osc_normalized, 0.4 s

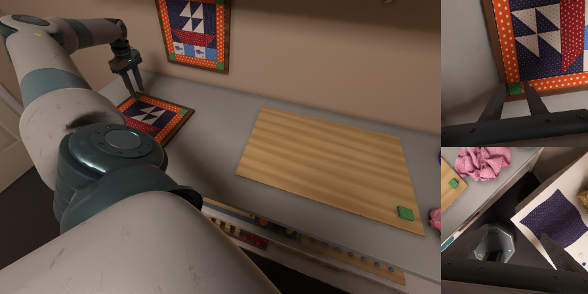R 452 -364 274, 0 0 -100, -32 -95 0, 128. L 269 915 53, -1 0 -100, -90 -44 1, 43. Base. Head 52 50. Camera 100 63 580, 39 51 -77, 79 -61 0

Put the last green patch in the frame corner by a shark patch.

[-0.001, -0.002, 0.000, 0.000, 0.000, 0.000, -1.00, 0.236, -0.602, 0.074, 0.001, 0.004, 0.011, 0.24, 0.000, 0.000, 0.000, 0.000, 0.000]
